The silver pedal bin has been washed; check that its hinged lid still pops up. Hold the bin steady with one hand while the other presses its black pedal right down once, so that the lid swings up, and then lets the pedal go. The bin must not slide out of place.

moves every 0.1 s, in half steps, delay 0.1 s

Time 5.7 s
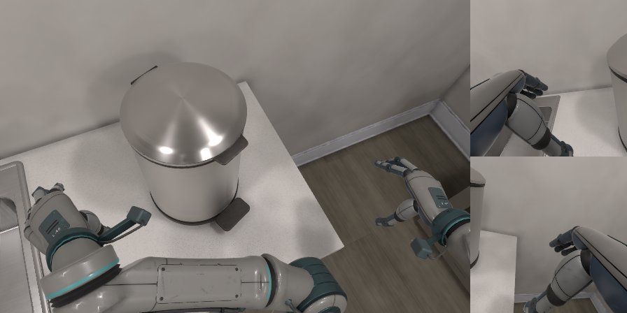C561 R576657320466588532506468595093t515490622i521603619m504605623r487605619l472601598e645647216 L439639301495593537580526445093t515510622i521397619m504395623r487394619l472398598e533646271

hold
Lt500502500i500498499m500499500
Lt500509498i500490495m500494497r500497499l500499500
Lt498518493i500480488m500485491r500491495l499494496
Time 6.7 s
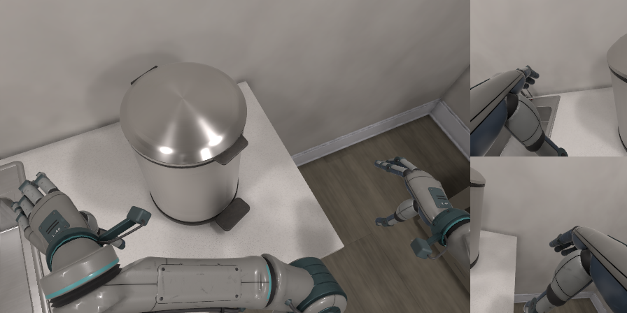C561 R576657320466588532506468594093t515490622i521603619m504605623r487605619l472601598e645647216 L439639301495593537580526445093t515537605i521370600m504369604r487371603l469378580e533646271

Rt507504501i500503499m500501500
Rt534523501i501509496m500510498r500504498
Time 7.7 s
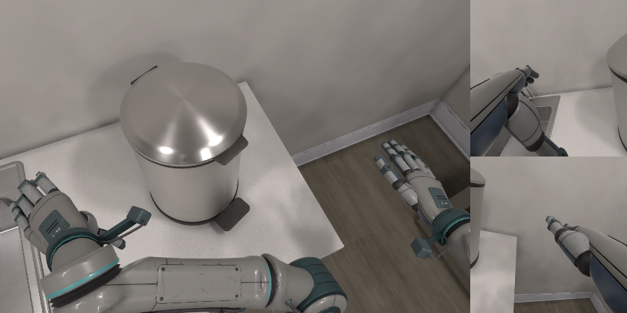C561 R576657320466588532506468594024t559602576i526635599m504646601r483639595l461618585e645647216 L439639301495593537580526445093t515537605i521370599m504368603r487367600l468376577e533646271

Rt484465511i493426519m501404499r505411510l509444516
Rt472456501i497440506m503413472r508405479l516424496
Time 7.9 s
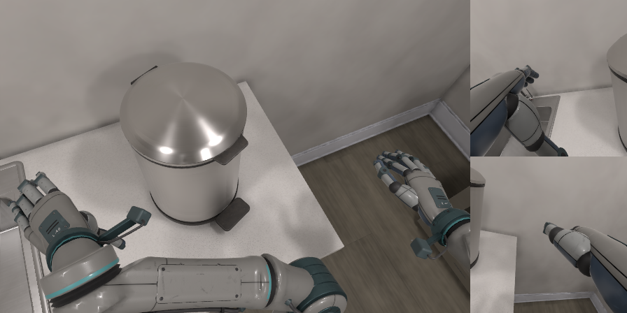C561 R576657320466588532506468594000t553590585i518601620m504606623r483615612l462609592e645647216 L439639301495593537580526445093t515537605i521370599m504368603r487367600l468376577e533646271

Rt472463494i500468498m499451466l517433475
Rt481476494m499484482
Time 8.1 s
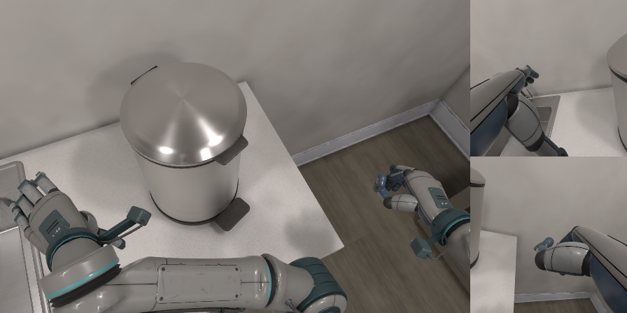C561 R576657320466588532506468594000t537563586i517558622m505546602r489544600l468551596e645647216 L439639301495593537580526445093t515537605i521370599m504368603r487367600l468376577e533646271

Rt491491496i500497499m501495492
Rt497497498m501498495r500497493l501498494
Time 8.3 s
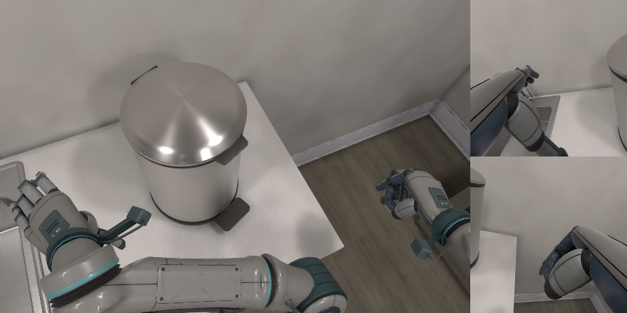C561 R576657320466588532506468594000t524548582i517556621m505538591r491533585l480533575e645647216 L439639301495593537580526445093t515537605i521370599m504368603r487367600l468376577e533646271

R495506503501496498500t497498498r500498494 L499506502503502495500
R487518507503490497500i500496499 L497516505508504490500
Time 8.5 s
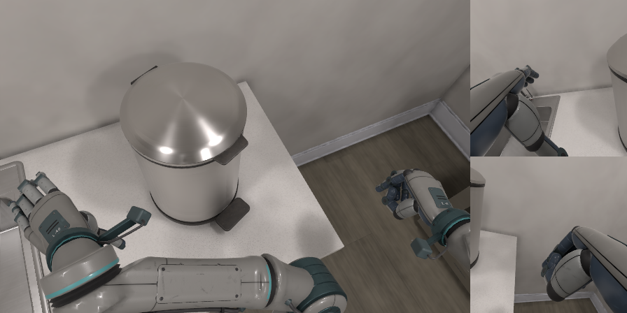C561 R576657320466588532506468594000t523547581i517553620m506537588r491532581l480532572e645647216 L439639301496593537580526445093t515537605i521370599m504368603r487367600l468376577e533646271

R470540513505484495500l501500499 L494534510512506483500
R451560520508478492500 L494552516515508478500
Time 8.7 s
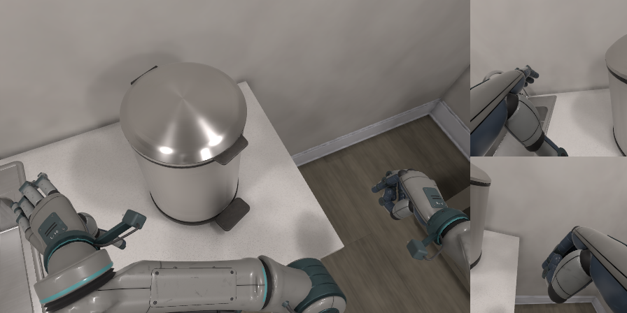C561 R574659321466588532500466594000t521546580i517552620m506536587r491531579l480532571e645648217 L439642302501591541580524445093t515537605i521370599m504368603r487367600l468376577e532646271

R433570522508476492500 L493562520517510475500
R426568516508476492500 L493566522519510475500
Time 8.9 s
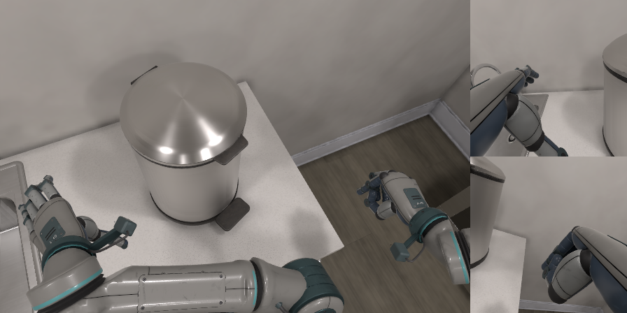C561 R568667324466589532491463593000t521545580i518550619m506536586r491531578l481532571e645649221 L439648304511588546580520443093t515537605i521370599m504368603r487367600l468376577e531645270

R421562507511476493500 L495566522519508475500
R418558501511476493500 L499566523518510473500
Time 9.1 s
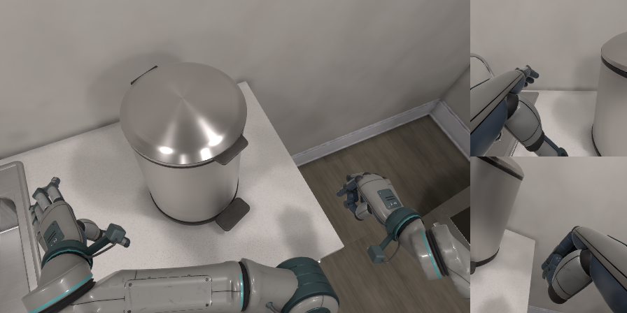C561 R557676325466588532479460589000t521545580i518550619m506536586r491531578l481532571e642651228 L438657308523582553579516441093t515537605i521370599m504368603r487367600l468376577e528644271

R415554496508478492500 L500564527516510473500
R412550492508476492500 L501564529517510475500
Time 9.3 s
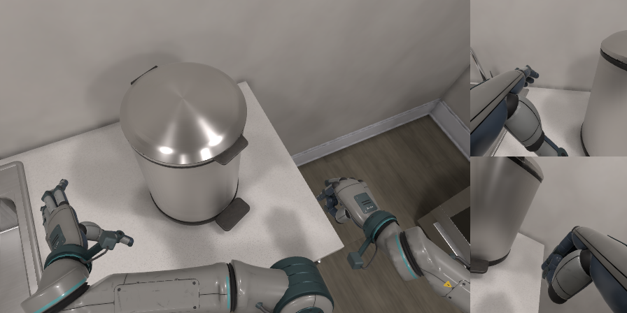C561 R550680325466588532472458586000t521545580i518550619m506536586r491531578l481532571e640652230 L439662310531577556578512439093t515537605i521370599m504368603r487367600l468376577e527644271

R411548491509476494500 L505562530519508475500
R411544491509476494500 L512558532519508475500
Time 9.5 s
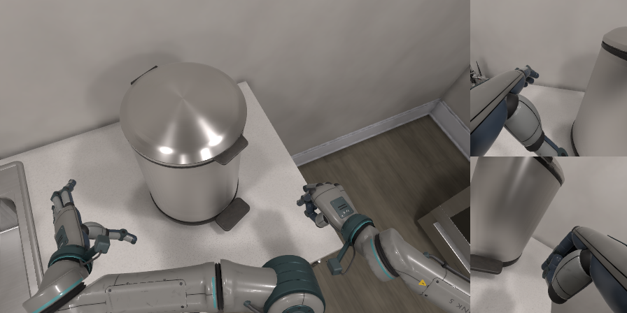C561 R540686324466589531463457582000t521545580i518550619m506536586r491531578l481532571e636652234 L439669313540570559577509437093t515537605i521370599m504368603r487367600l468376577e524643271

R411544491510476491500 L517556535517510475500
R412548492510476491500 L520554538517510475500
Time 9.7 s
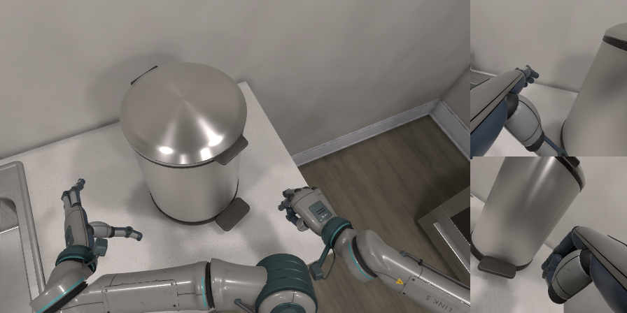C561 R530690323465588531454455577000t521545580i518550619m506536586r491531578l481532571e631654239 L441675317548561562576506435093t515537605i521370599m504368603r487367600l468376577e521643271

R422550500509476494500 L522546538518508473500
R436550507509476494500 L525532537519508475500
